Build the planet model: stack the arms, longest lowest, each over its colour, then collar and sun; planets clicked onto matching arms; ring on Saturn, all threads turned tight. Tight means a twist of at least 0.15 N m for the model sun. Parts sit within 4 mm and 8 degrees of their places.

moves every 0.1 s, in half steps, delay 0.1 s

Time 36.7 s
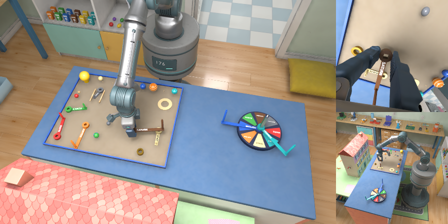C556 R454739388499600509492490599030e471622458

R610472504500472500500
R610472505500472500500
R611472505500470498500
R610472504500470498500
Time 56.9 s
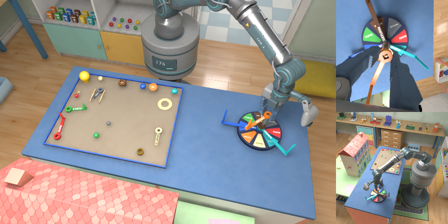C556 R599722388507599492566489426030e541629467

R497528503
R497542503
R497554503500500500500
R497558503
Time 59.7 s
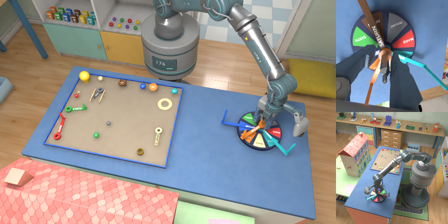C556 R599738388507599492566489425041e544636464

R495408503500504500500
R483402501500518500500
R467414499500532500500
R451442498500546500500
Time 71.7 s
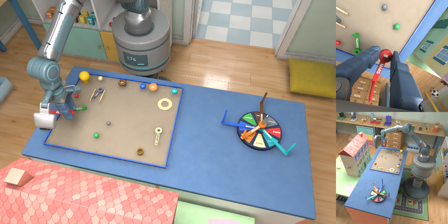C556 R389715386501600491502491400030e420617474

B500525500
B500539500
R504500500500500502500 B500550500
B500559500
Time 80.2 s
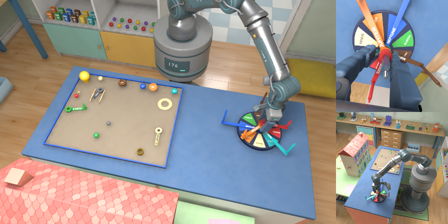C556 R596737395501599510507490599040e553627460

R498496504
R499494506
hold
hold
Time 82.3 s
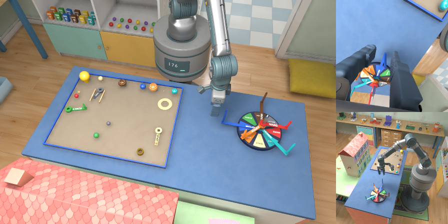C556 R538718403503600509512491599040e521600474

R383514516500504502500
R383514517
R383514518500504502500
R383514516
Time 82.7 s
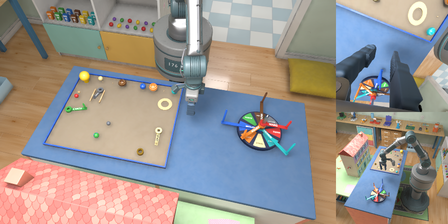C556 R513721406503600509515491598040e510599475

R383514517500504502500
R383514516
R383514516500502502500
R383514517500502502500
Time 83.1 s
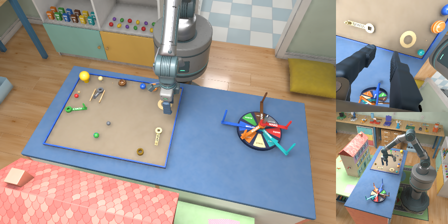C556 R489724409503600509517490598040e499599476

R383512517498504502500
R383512516498504502500
R385514516500504502500
R385514515
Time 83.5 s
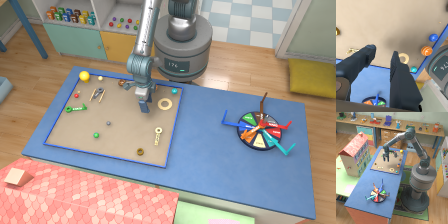C556 R465726413503600509519491598040e488601476

R385514516500504502500
R382514515
R384514515499504502500
R384512516
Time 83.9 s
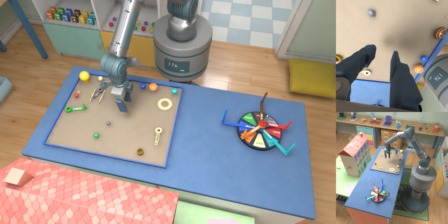C556 R441729416503600509522490597040e475606475

R385514517500502502500
R384514515500504502500
R384514516
R384512515499504502500
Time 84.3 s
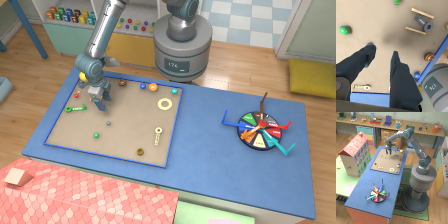C556 R417732419503600509524490597040e463614475

R386514515
R386514516501504502497
R386514516501504502497
R388518516499502502497
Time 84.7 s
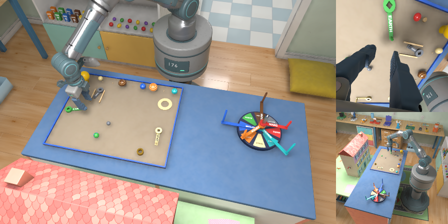C556 R393734422504600509526490596040e449624475

R400532514499502502500
R416544511
R448548508501502502500
R476542503
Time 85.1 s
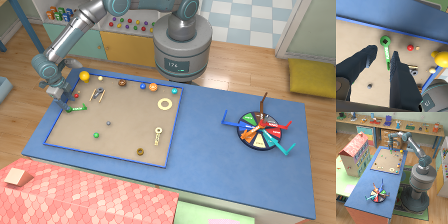C556 R371740425504600509528490596037e437641475

R496526501
hold
hold
hold
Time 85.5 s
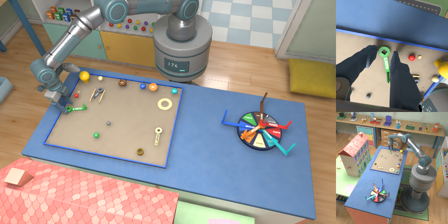C556 R368746425503600509528490595037e435646474

hold
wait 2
R506500498
hold
hold
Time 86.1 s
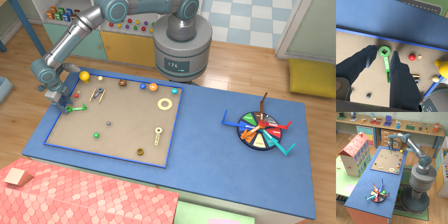C556 R369746425503600509528490595037e435646474

hold
R501506502500494500500
R501512502500486500500
R498522501498482501500
R499528498498484501500
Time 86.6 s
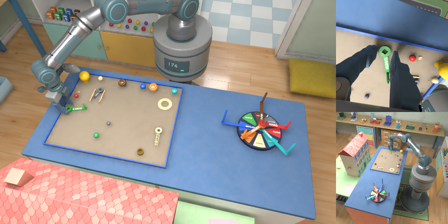C556 R368747425503600509524490597037e435646474

R500526500500490500500
R502518498
R502508500
hold
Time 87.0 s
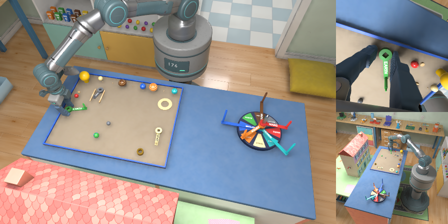C556 R368752424502600509516491598037e434649473

hold
R502500502500500500486
hold
hold
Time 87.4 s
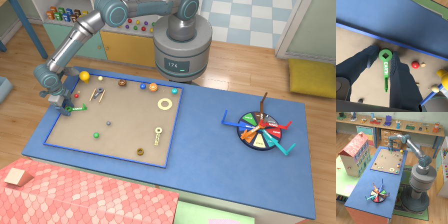C556 R368752424502600509516490598031e434649473

hold
hold
hold
R518482499500496500490
R538466495500490500500
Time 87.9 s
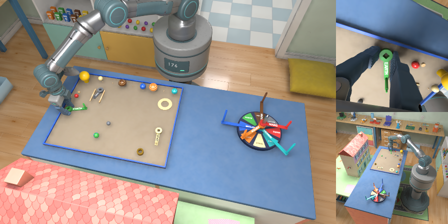C556 R369752424502600509515490598030e435648473

R569458490498482502500
R593468488500476500500
R609474485500472500500
R613480484500472500500
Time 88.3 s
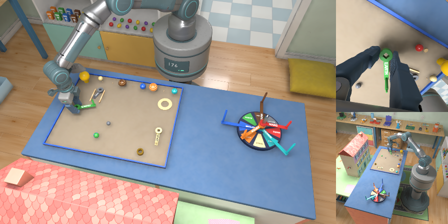C556 R383745422500600509502491600030e442636473

R614480486500472500500
R615480486502470498500
R614480483502470498500
R613482483500470498500
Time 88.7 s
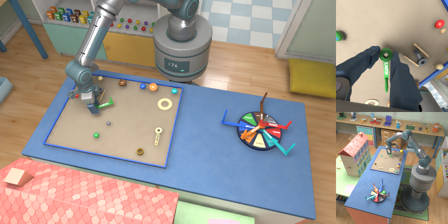C556 R406741418498600509481490598030e455622472

R613482485500472498500
R613482485500472498500
R614482483500472500500
R614482484500470500500
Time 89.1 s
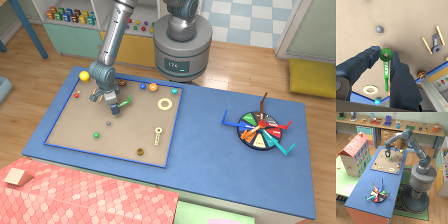C556 R429737415496600509462490592030e468613471

R613480484498470499500
R613482484499470497500
R612482484501472498500
R612482483501472498500
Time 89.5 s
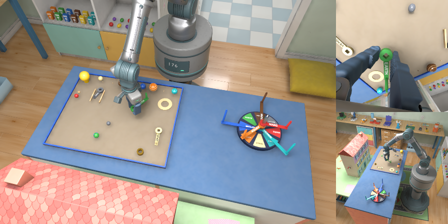C556 R453733411494600507443490582030e482606472

R614480485500472497500
R614482485500470497500
R612482484500470500500
R611484483500470500500
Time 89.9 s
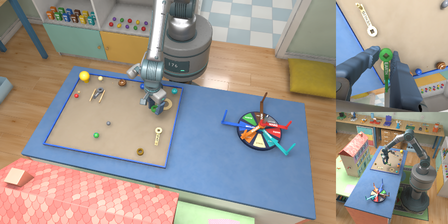C556 R476729408492600506427490568030e494602473

R612482483499472499500
R612482485500472497500
R611482485500470497500
R611482483501470497500
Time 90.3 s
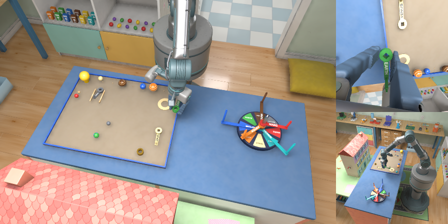C556 R499725404491599505415490551030e506600474

R611482483499472498500
R612482485499472498500
R611482484499470498500
R612482483500470500500
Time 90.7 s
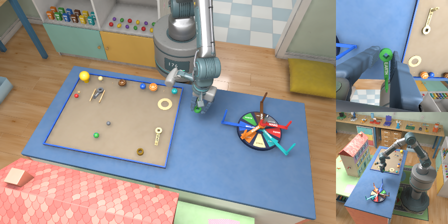C556 R522721400490599503406490532030e516600474

R613484483500470500500
R612484485499472498500
R611482484500472498500
R611482485500470498500
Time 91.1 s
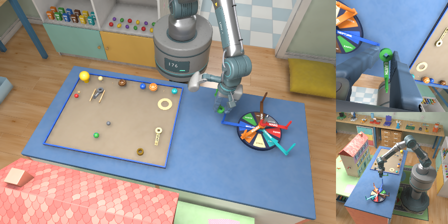C556 R548717396489599500401489509030e529603473

R613482485500470498500
R611482483500470498500
R610482483500472498500
R609484483500472498500
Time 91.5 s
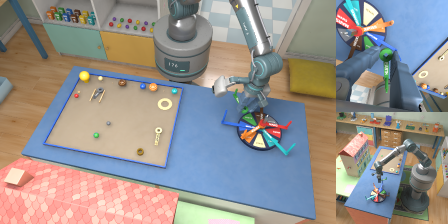C556 R569713393489599499401489490030e537607471

R604492486498472498500
R593504488498476498500
R563518492500484498500
R534524496500490498500
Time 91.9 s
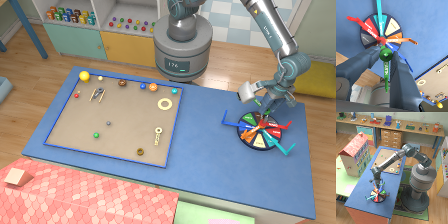C556 R589713390490599497404490473030e548615468

R511520499
hold
hold
hold
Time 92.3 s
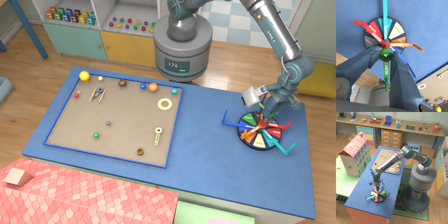C556 R592716389491600497405490470030e551618467

hold
hold
hold
R495500503
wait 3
R498508506499500502500
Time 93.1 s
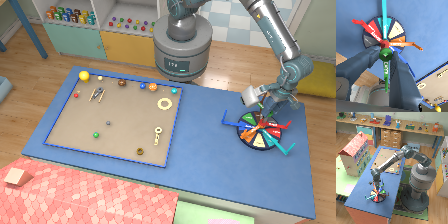C556 R592716389491600497405490470030e551618467

R500518508501500504500
R500524506
R499522504
R498520501
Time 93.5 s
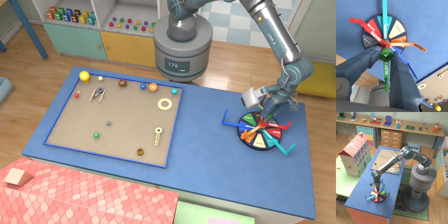C556 R592719390489599497405489470030e552619466

R498520501
R499520502
R499522502
R499526504
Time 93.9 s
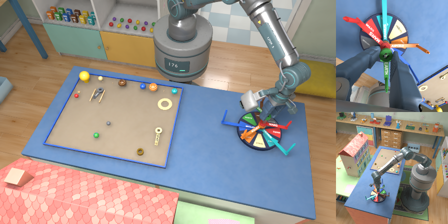C556 R592723390489599497405489470030e552621465

R497532503
R496538501
R496540501
R496534501
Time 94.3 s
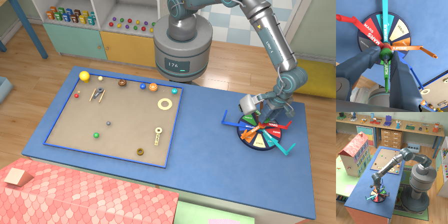C556 R592730390489599498405489470030e553623464

R496524501
hold
R496504501
hold
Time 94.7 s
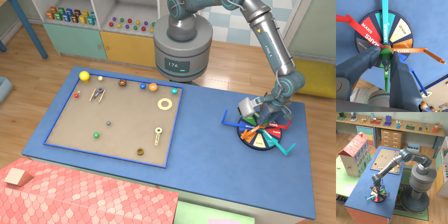C556 R592734390489599498405489470030e554625463

hold
R499500502500500500500
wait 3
R498500501500500500510
hold
hold
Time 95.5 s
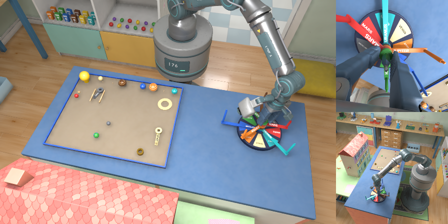C556 R592734390489599498405489469030e554625463

hold
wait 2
R498498501
R494496500
R492494500498500501500
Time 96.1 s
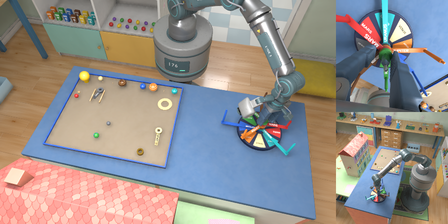C556 R592734390489599498405489470040e554625463

hold
hold
hold
R499474504
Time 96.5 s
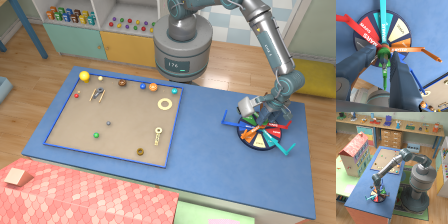C556 R591733390489599497405488470040e554624463

R497446503
R491416504501508498500
R479408502501518498500
R458424501500536500500
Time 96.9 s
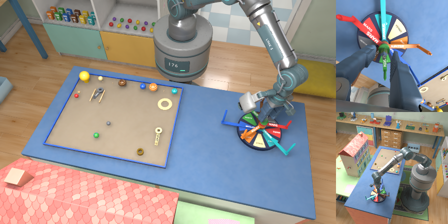C556 R590721390489599497404489473040e550618467

R440456502500552500500
R431488503502562500500
R430504502500562500500
R432516504500562502500
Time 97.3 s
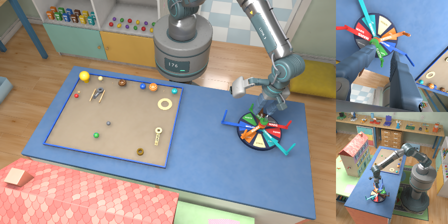C556 R580712390489599501401489504040e545614467

R432520504500562502500
R432520503500562500500
R432520503500562500500
R432518502500562500500
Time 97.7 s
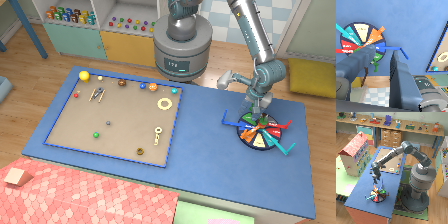C556 R566716390491599505412489547040e538612466

R432520502500562500500
R432520502500562500500
R434520503500562500500
R433518502500562500500
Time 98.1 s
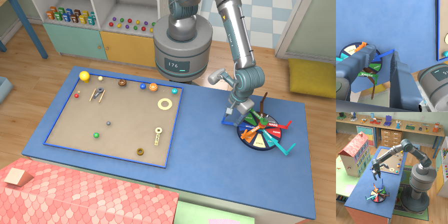C556 R552720390494599509441490580040e531611464

R433518502499560502500
R432518503499560502500
R433520502500562500500
R433520501500562500500
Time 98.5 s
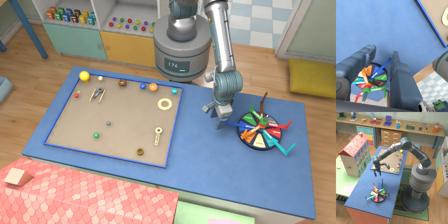C556 R539724390498599510481490598040e523610463

R432520501500562500500
R434520502500562502500
R433520502498562502500
R434520501498560501500
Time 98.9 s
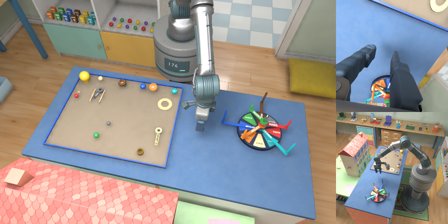C556 R525728390503599510526490596040e515610462

R433518500500560500500
R434520500500562500500
R434522500500562500500
R433520501499562501500
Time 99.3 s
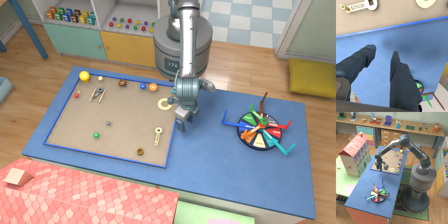C556 R511732390507599508565490575040e508611461

R432520499499562501500
R431522501499562502500
R433526502500560500500
R437530500500556500500
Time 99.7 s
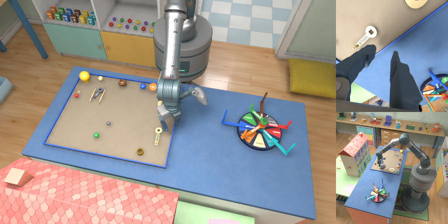C556 R497736390509600504591490540040e500612461

R444534499499552502497
R459536501500536502500
R478534502500522502500
R490522502
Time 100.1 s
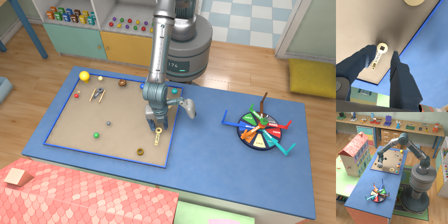C556 R486742389510600500599490505037e493615459

hold
R500502502
hold
hold
